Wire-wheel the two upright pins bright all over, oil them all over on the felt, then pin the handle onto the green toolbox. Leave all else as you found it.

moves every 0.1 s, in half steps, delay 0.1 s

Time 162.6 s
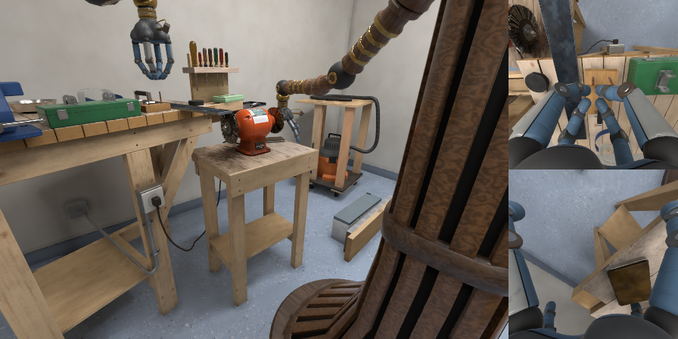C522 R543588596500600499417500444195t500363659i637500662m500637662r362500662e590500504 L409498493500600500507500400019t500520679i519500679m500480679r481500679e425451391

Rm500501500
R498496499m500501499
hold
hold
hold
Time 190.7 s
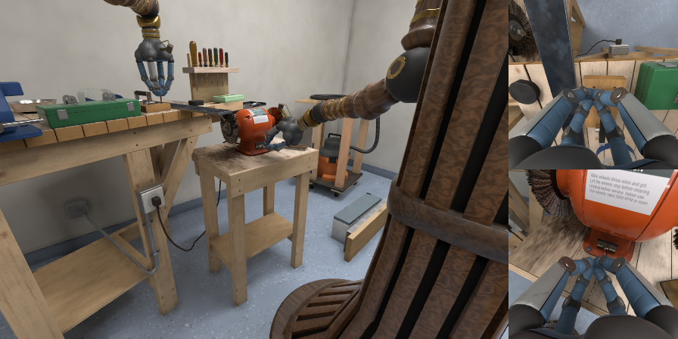C522 R517573510430558542571558540003t500489679i511501680m500512680r489501680e586499383 L410513493500600500507500400000t500508678i509500679m500490679r491500679e431443391

Ri494500497
hold
Rt500504498
hold
Rr506500497
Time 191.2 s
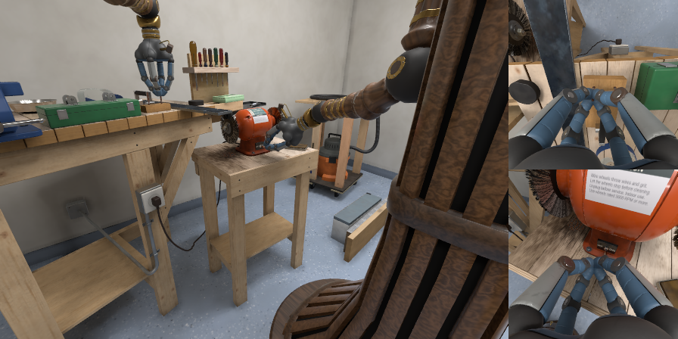C522 R517573510430558542571558540004t500489679i511501679m500513679r489501680e586499383 L410513493500600500507500400000t500508678i509500679m500490679r491500679e431443391

Rm501494497
Ri495500497 Lt500472479i457498462m500543461
hold
hold
hold
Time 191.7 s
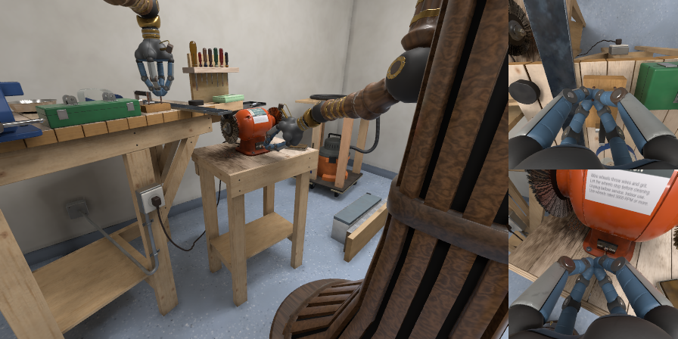C522 R517573510430558542571558540004t500489679i511501679m500513679r489501680e586499383 L410513493500600500507500400000t500508678i509500679m500490679r491500679e431443391

hold
Ri495499497m500495497
Rr506501497
hold
Rt500504497
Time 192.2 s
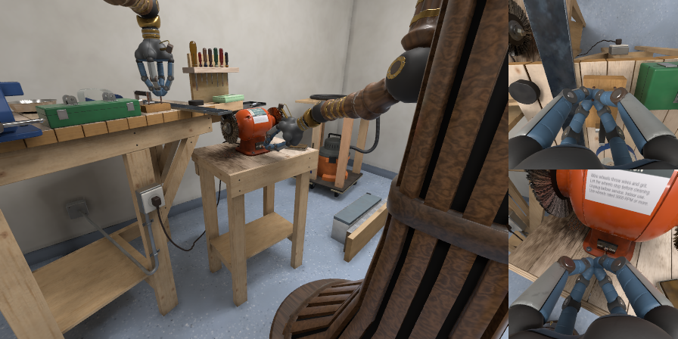C522 R517573510430558542571558540004t500489679i511500679m500513679r489501680e586499383 L410513493500600500507500400000t500508678i509500679m500490679r491500679e431443391

hold
Ri495500497
Rt500503498
Rt500496500i503500500m500502500r499501499
Rt500499500i499500500m500499500r500501499
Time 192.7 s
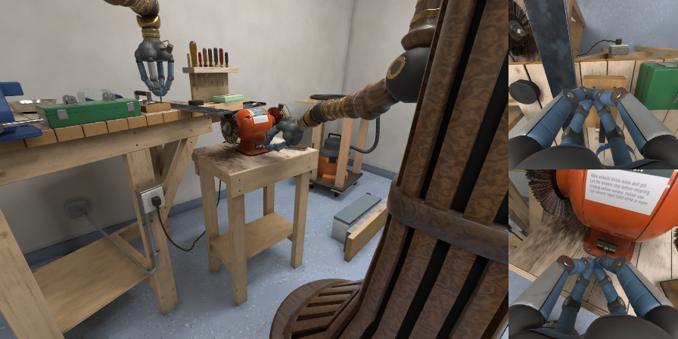C522 R517573510430558542571558540004t500489678i511501679m500513679r489501680e586499383 L410513493500600500507500400000t500508678i509500679m500490679r491500679e431443391

Ri499500500
Rt500501500i499500500
Rt500501500i498500500m500497499r502501500
Rm500497499
Rr498501500
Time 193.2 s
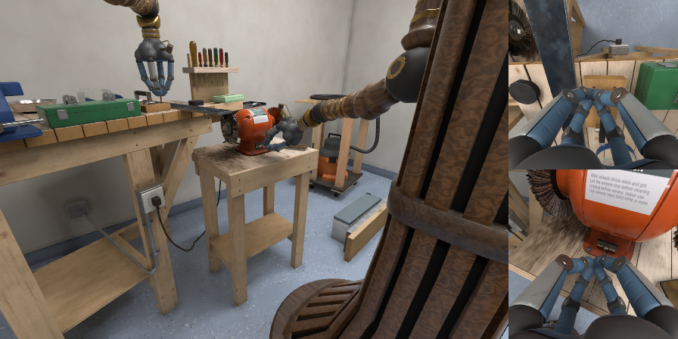C522 R517573510430558542571558540007t500487679i513500680m500514680r488501680e586499383 L410513493500600500507500400000t500508678i509500679m500490679r491500679e431443391

Rt500502500i497501499m500496499r498501499
hold
Rm500496499
Rt500503499r498501500
Lt500473479i458497462r544499460
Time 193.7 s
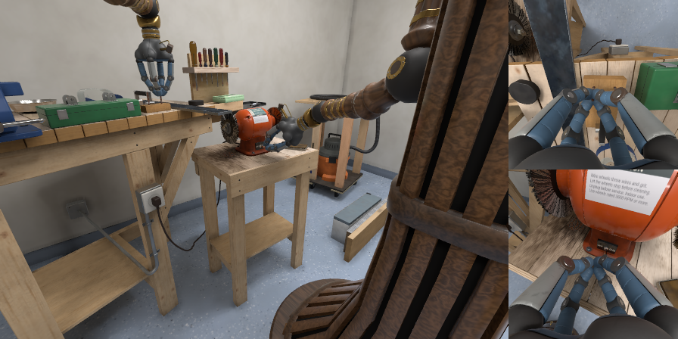C522 R517573510430558542571558540005t500488679i512501680m500513680r486502680e586499383 L410513493500600500507500400000t500508678i509500679m500490679r491500679e431443391

Rt500503499i497501499r499502500
Rt500501498i496501497m500495496r504501498
Ri496501496r505501497
Ri496501496m501495496
hold
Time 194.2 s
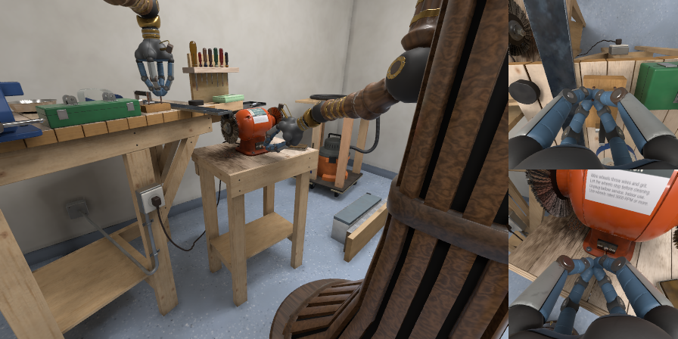C522 R517573510430558542571558540003t500489678i512501679m500512679r486503679e586499383 L410513493500600500507500400000t500508678i509499679m500490679r491500679e431443391

hold
hold
Ri496500498
hold
Rm500496498 Lt500473480m500544460
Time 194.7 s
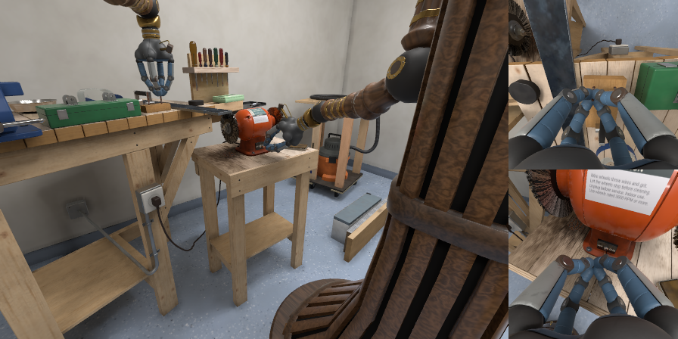C522 R517573510430558542571558540003t500489678i512501679m500512679r487502678e586499383 L410513493500600500507500400000t500508678i509499679m500490679r491500679e431443391

hold
hold
hold
hold
hold
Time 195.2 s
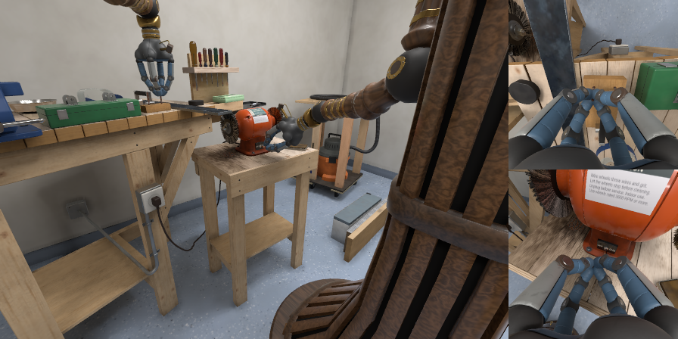C522 R517573510430558542571558540003t500489678i512501679m500512679r487502678e586499383 L410513493500600500507500400000t500508678i509499679m500490679r491500679e431443391

Rm499496498
hold
hold
hold
hold
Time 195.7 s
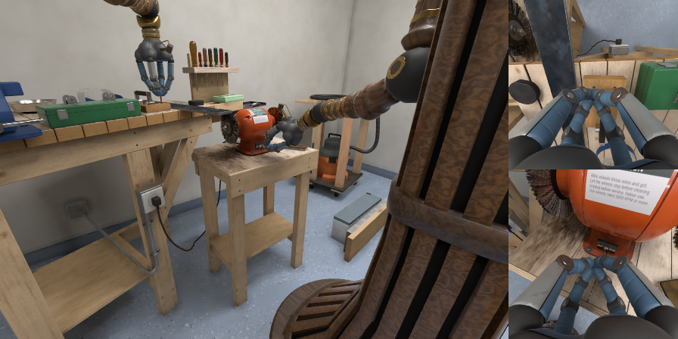C522 R517573510430558542571558540003t500489678i512501679m500512679r486502678e586499383 L410513493500600500507500400000t500508678i509499679m500490679r491500679e431443391

hold
hold
hold
Ri497500498
hold
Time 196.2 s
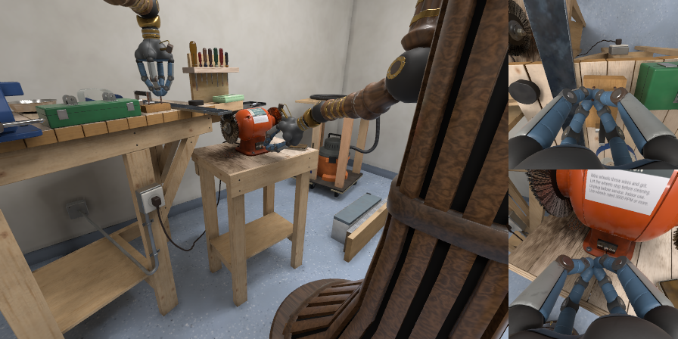C522 R517573510430558542571558540003t500489678i512501679m500512679r486502678e586499383 L410513493500600500507500400000t500508678i509499679m500490679r491500679e431443391

hold
hold
hold
Lt500474481i458499463r544498460
hold
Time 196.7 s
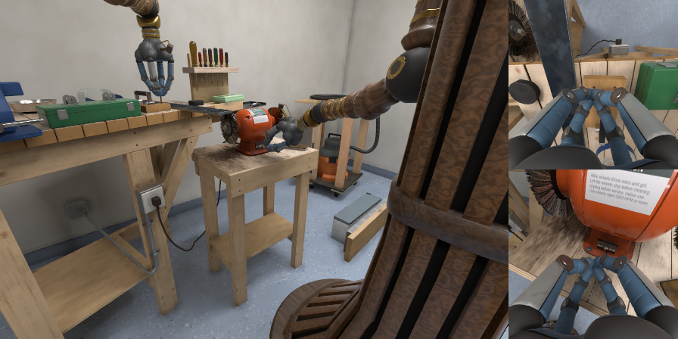C522 R517573510430558542571558540003t500489678i512500678m500512679r486502678e586499383 L410513493500600500507500400000t500508678i509499679m500490679r491500679e431443391

hold
hold
hold
hold
hold
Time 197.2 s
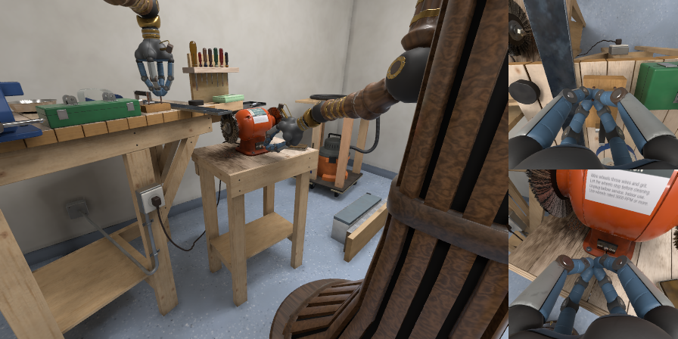C522 R517573510430558542571558540003t500489678i512500678m500512679r486502678e586499383 L410513493500600500507500400000t500508678i509500679m500490679r491500679e431443391

hold
hold
hold
hold
Li458498463m500544459r544498459
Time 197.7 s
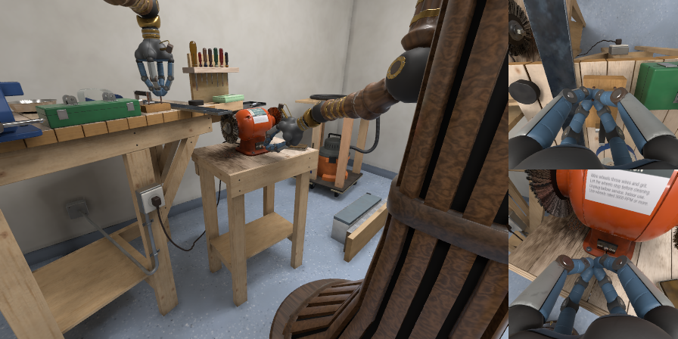C522 R517573510430558542571558540003t500489678i512500678m500512679r486502678e586499383 L410513493500600500507500400000t500508678i509500679m500490679r491500679e431443391

hold
hold
hold
hold
hold
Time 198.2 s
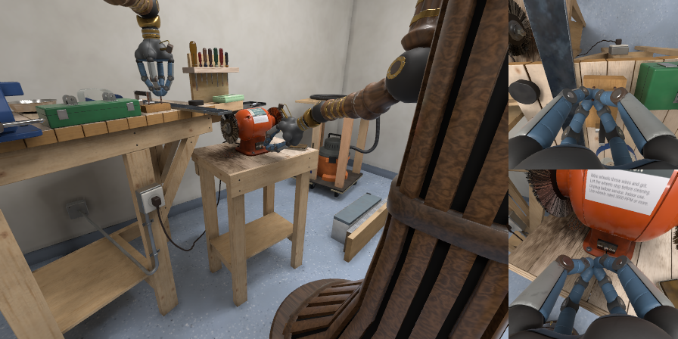C522 R517573510430558542571558540003t500489678i512500678m500512679r486502678e586499383 L410513493500600500507500400000t500508678i509500679m500490679r491500679e431443391

hold
hold
hold
hold
hold
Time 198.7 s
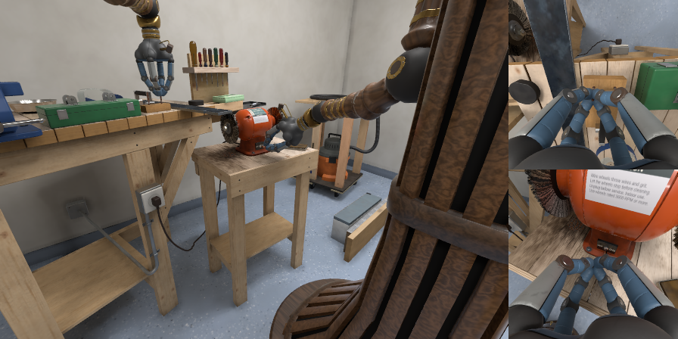C522 R517573510430558542571558540003t500489678i512500678m500512679r486502678e586499383 L410513493500600500507500400000t500508678i509500679m500490679r491500679e431443391

hold
hold
hold
hold
Rm500497497
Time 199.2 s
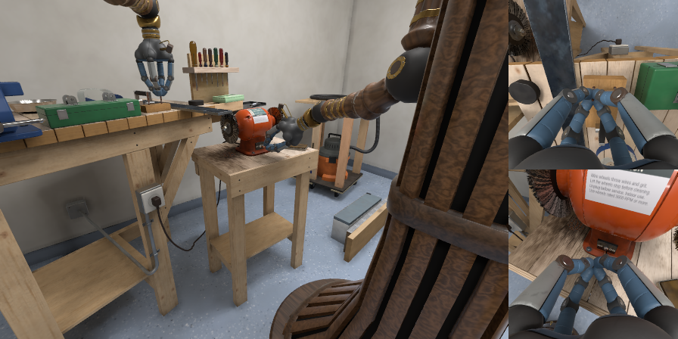C522 R517573510430558542571558540003t500489678i512500678m500512679r486502678e586499383 L410513493500600500507500400000t500508678i509500679m500490679r491500679e431443391

hold
Rr502501499
Re482494503
Re465488501
Re458486503
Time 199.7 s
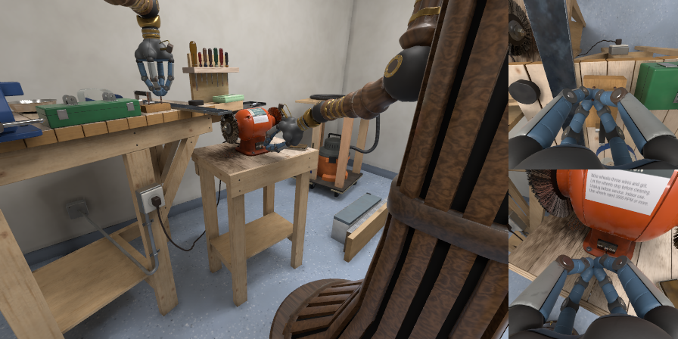C522 R517573510430558542571558540004t500489678i512501678m500512678r487502678e584498383 L410513493500600500507500400000t500508678i509500679m500490679r491500679e431443391

Re456484505
Re456484505
Re457482508
Re455482509
Re454480511
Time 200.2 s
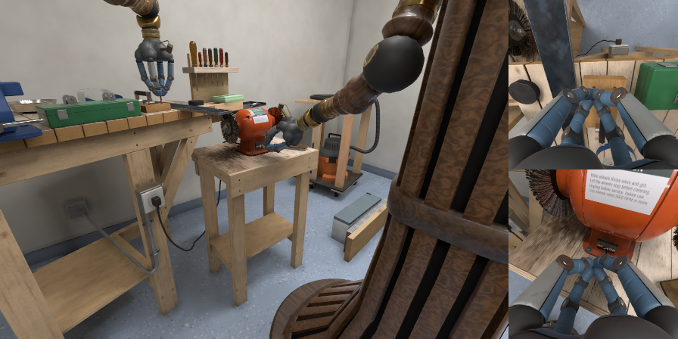C522 R517573510430558542571558540004t500489678i512501678m500512678r487502678e573494383 L410513493500600500507500400000t500508678i509500679m500490679r491500679e431443391

Re456480512
Re456480515
R504498498e457480513 Lt500475482m501545459
R515488489510490498500t500499499i499500499m500499499r500501499e492496501 L506494500
R529476475524476494500t500494500i505500500m500505500r496501500e535514480 L504490498
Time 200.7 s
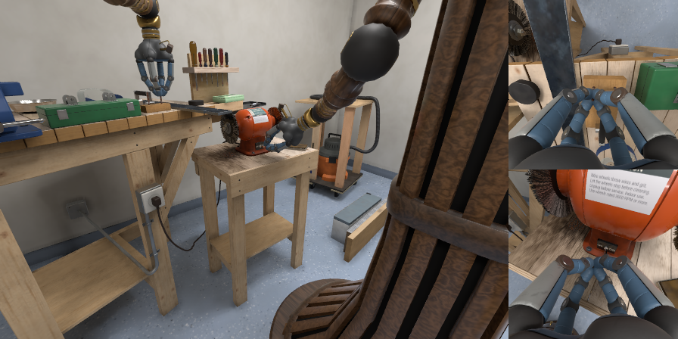C522 R517573509430557542571557541004t500489678i512501678m500512678r487502678e561488386 L410513493500600500507500400000t500508678i509500679m500490679r491500679e431443391

R548466462536462491500t500490501i511500501m500510501r492501501e568526469 L504486498
R556456456547450491500m500510501r492501501e571524472 L506484500
R559452456554446489500r495500501e570524476 L504484501
R555452457557448491500i502500500m500503500r498499500e564520481 L503490500
R554452462558450494500m499500500r500498500e543514492 L501492498
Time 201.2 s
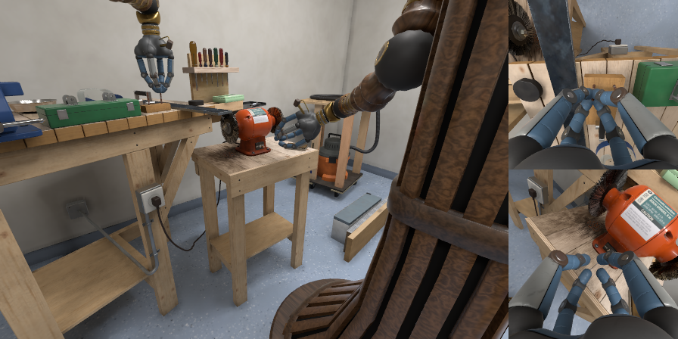C522 R530562498420549533549523584024t500479679i523501679m500522679r479503679e576492377 L410510493500600500507500400000t500508678i509500679m500490679r491500679e431442391

R551450465561450497500t500501500i499500500m500499500e523510504
R550450466565450498500i499500500e512512510 L503498500
R547448469568452500500m500499500r501499500e514514514
R546446474571452503500i499500500m500499500e520518520
R544444477576452504500m500499500e529522525
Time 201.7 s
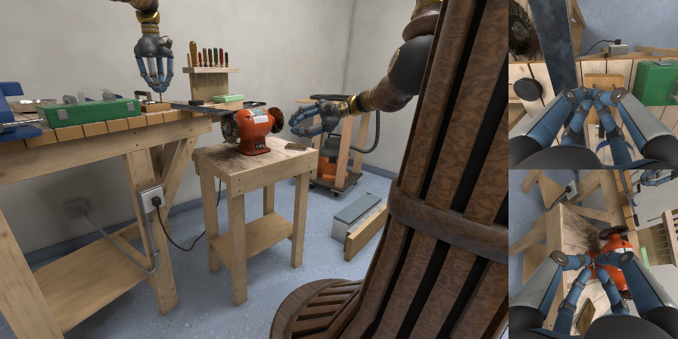C522 R543547488409536520506464593022t500480679i522501679m500522679r479501679e582495376 L410510493500600500507500400000t500508678i509500679m500490679r491500679e431442391

R540444481580454508500i499500500m500499500e528524529
R536442486582456512500i498499500m500499500r501499500e532524533
R532442493583458513500m500499500e544526535
R527442496584462516500e545528536
R523442501584466522500e542528541
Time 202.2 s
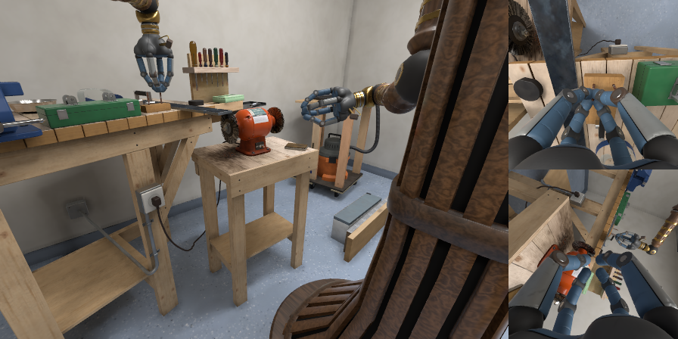C522 R552531483402520502482409537021t500480679i520500679m500520679r480500679e591500382 L410510493500600500507500400000t500508678i509500679m500490679r491500679e431442391

R519446506578472522500e535524543 Lm499545458
R513454509567478520500e537520537
R508460509557482520500e535518535
R504456514563482525500e530516542
R504448520575482529500e527518552
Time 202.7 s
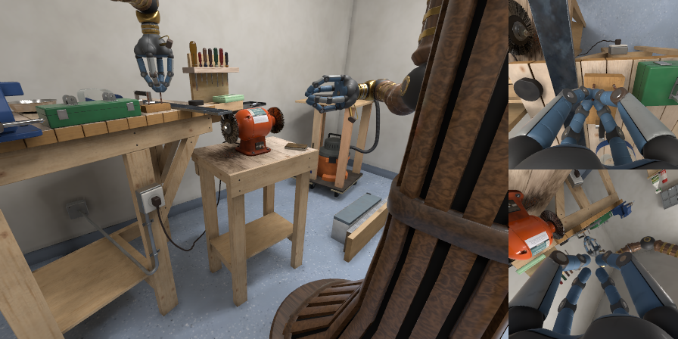C522 R555517485401504487500405468021t500480679i519500679m500520679r480500679e600506391 L410510493500600500507500400000t500508678i509500679m500490679r491500679e431442391

R501444527581486535500e526518559
R497442531583488539500e526518565
R495450530571492534500e533514560
R495464525552496526500e532510546
R497478513530498517500e519506530
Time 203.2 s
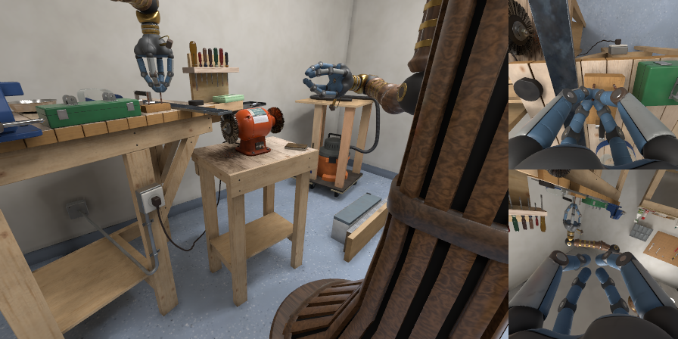C522 R554502492405488472530455416021t500480679i519500679m500520679r480500679e608510407 L410510493500600500507500400000t500508678i509500679m500490679r491500679e431442391

R500490503512500508500
hold
hold
hold
hold
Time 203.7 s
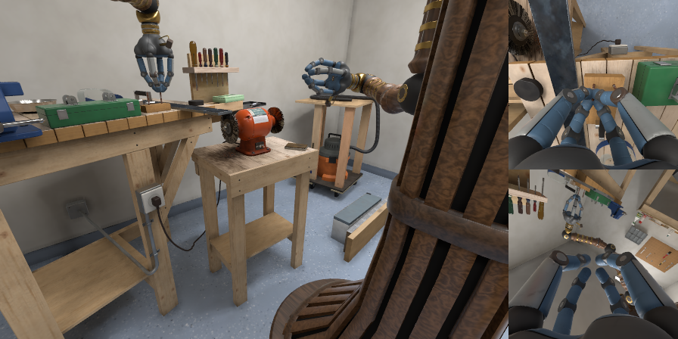C522 R554500493405486471532465412021t500480679i519500679m500520679r480500679e611511410 L410510493500600500507500400000t500508678i509500679m500490679r491500679e431442390

R502500501
R502502501
hold
L501498498
hold
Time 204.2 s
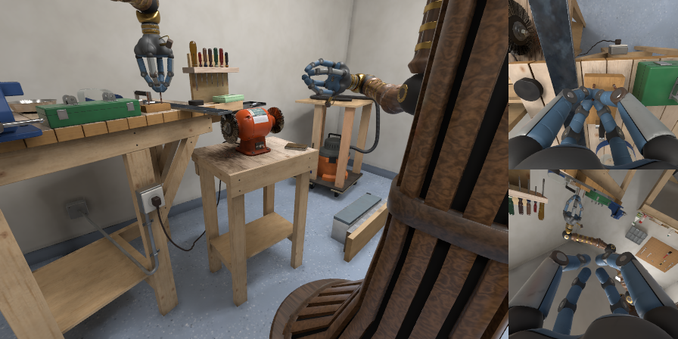C522 R554500493405486471532464412021t500480679i519500679m500520679r480500679e611511410 L410510493500600500507500400000t500508678i509500679m500490679r491500679e431442391

hold
L503498500
hold
hold
hold
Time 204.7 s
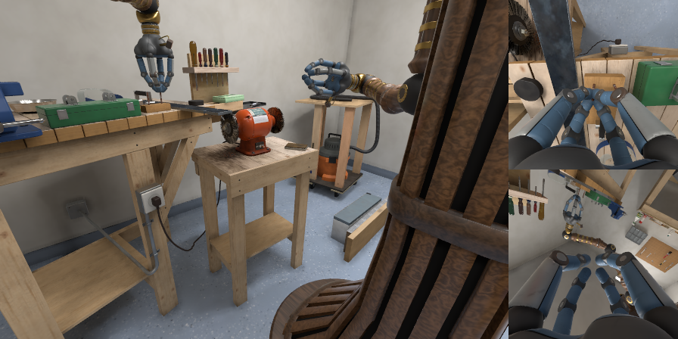C522 R554500493405486471532464412021t500480679i519500679m500520679r480500679e611511410 L410510493500600500507500400000t500508678i509500679m500490679r491500679e431442391

hold
hold
hold
hold
hold
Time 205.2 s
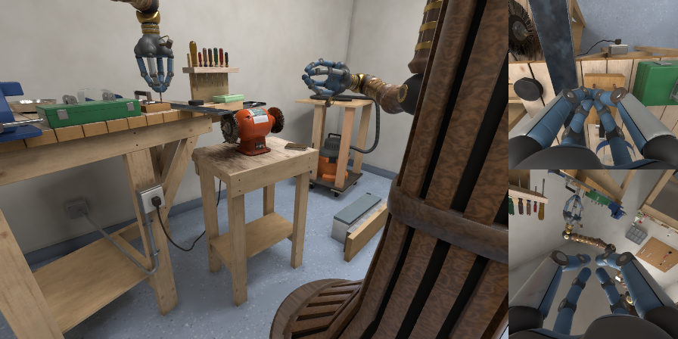C522 R554500493405486471532464412021t500480679i519500679m500520679r480500679e611511410 L410510493500600500507500400000t500508678i509500679m500490679r491500679e431442391

hold
hold
Lm501545458
hold
hold
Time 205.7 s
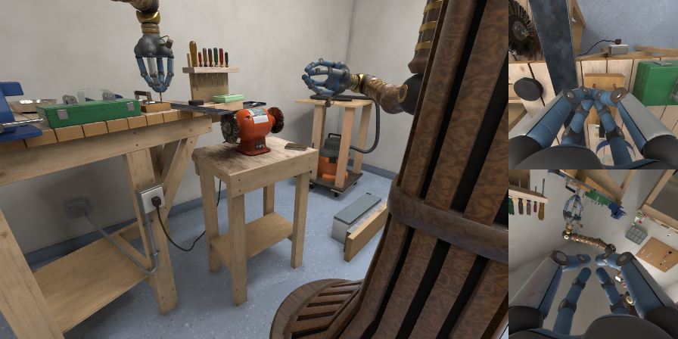C522 R554500493405486471532464412021t500480679i519500679m500520679r480500679e611511410 L410510493500600500507500400000t500508678i509500679m500490679r491500679e431442391

hold
hold
hold
hold
hold
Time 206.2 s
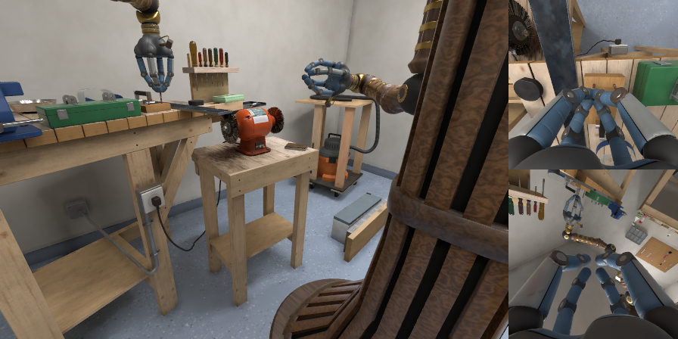C522 R554500493405486471532464412021t500480679i519500679m500520679r480500679e611511410 L410510493500600500507500400000t500508678i509500679m500490679r491500679e431442391

hold
hold
hold
hold
hold
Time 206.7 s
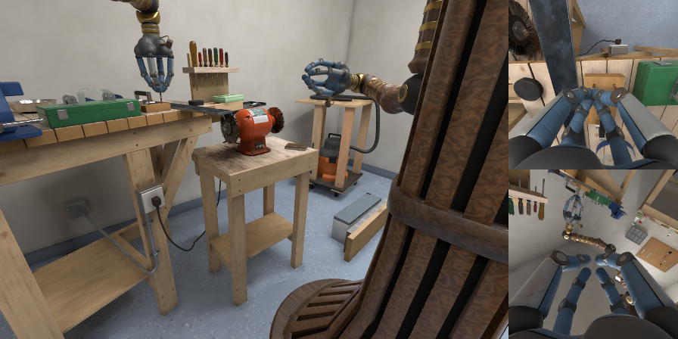C522 R554500493405486471532464412021t500480679i519500679m500520679r480500679e611511410 L410510493500600500507500400000t500508678i509500679m500490679r491500679e431442391

hold
hold
L501492498
L501484498
L503472497
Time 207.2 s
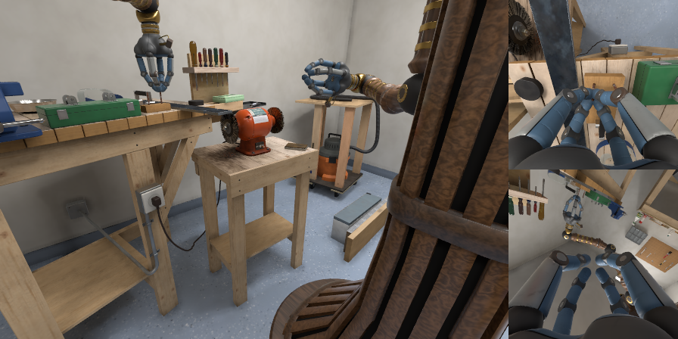C522 R554500493405486471532464412021t500480679i519500679m500520679r480500679e611511410 L410508493500600500507500400000t500508678i509500679m500490679r491500679e431441391

L504462498e493478505
L501448498
L503438500
L519440506
L535448514501502498500
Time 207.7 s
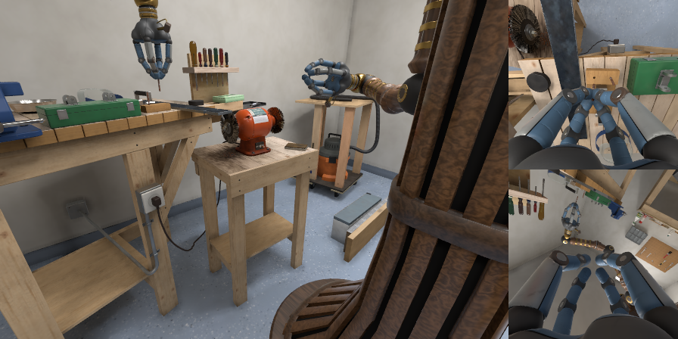C522 R554500493405486471532464412021t500480679i519500679m500520679r480500679e611511410 L410496494500600500507500400000t500508678i509500679m500490679r491500679e428436390

L560462528504504498500t500476482i457497462m499545457e506488524
L585474539504504498500e514496530
L599484545504504498500e522504539
L603488546505504497500e525508542
L605492547505504497500e526506543
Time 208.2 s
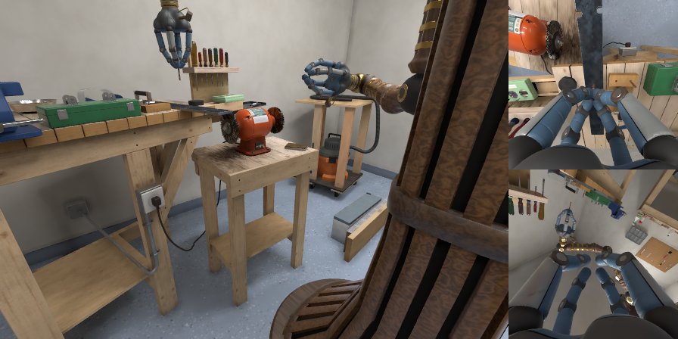C522 R554500493405486471532464412021t500480679i519500679m500520679r480500679e611511410 L431488503501600504504504400000t500509678i509500679m500490678r491500679e431435396

L603496546507504498500
L601500544507506498500
L601502544507506498500
L602506547507504498500e535506545
L602510547507504498500
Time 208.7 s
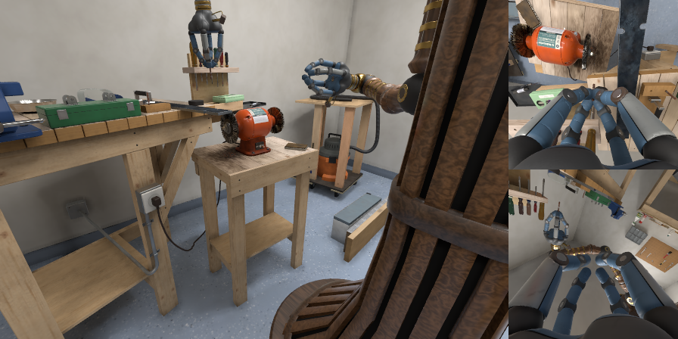C522 R554500493405486471532464412021t500480679i519500679m500520679r480500679e611511410 L459488517503599509500510400000t500509678i509500679m500490678r491500679e439438408

L601512544507506498500
L601516544505506497500
L601520544507504498500e546508547
L601524544507504498500e548504546
L599526545507504498500
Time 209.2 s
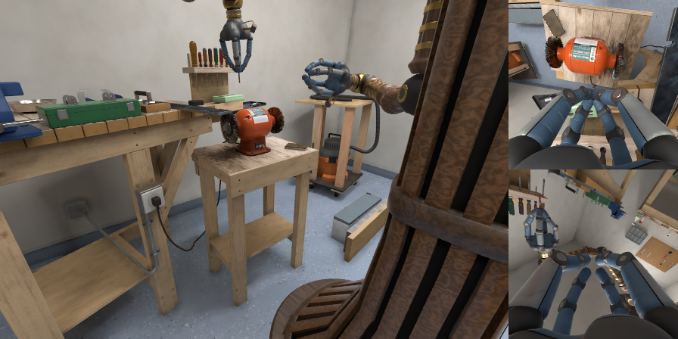C522 R554500494405486471532464412021t500480679i519500679m500520679r480500679e611511410 L488494531505599514495515401000t500509678i509500679m500490678r491500679e451440421

L599528545508504499500
L600534543508504499500
L600538543507506498500e564510542
L600540543507506498500e566506540
L596540542508504499500e568508537
